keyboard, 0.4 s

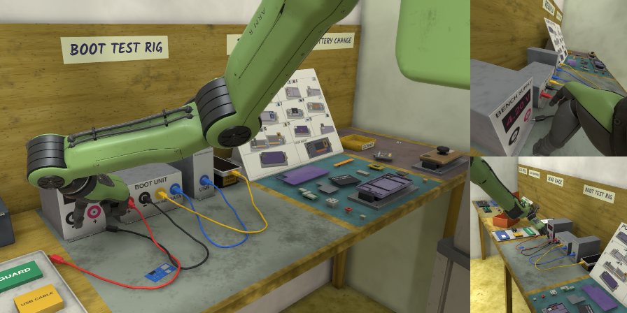R -271 368 722, -28 90 34, 74 -3 67, 55, tips 15 -1 125, 15 94 125, 6 43 74, -10 41 66. Base. Camera 426, 0 32 95, 100 0 0

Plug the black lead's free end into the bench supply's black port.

> a1 f36 s1 k2 e1 j3 x1
